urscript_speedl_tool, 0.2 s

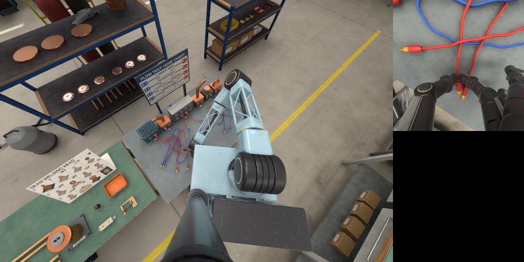R -2 1135 246, 0 100 0, 13 0 99, 0, tips 0 -12 176, 30 108 169, 0 11 179, -30 108 170. Base. Head 5 68. Camera 1179, 0 92 38, 100 0 0

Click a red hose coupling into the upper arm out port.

speedl(in_tool([0.009, 0.004, -0.073, 0.00, 0.00, 0.00]), a=5)
rq_move(254)
set_thumb([0.000, 0.000, 0.000])
set_index([0.000, -0.026, 0.016])
set_middle([0.000, 0.000, 0.000])
set_ring([0.000, 0.003, -0.002])
set_base([0.000, 0.000, 0.00])
set_head([0.00, 0.00])
